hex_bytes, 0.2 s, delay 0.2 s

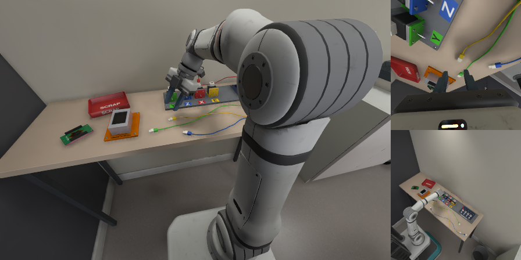R -92 321 464, -47 87 -18, 73 26 -63, 38. Base. Head -10 45. Camera 400, 0 71 71, 100 0 0

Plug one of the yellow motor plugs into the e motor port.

8298018298346EE969A80800800800800800
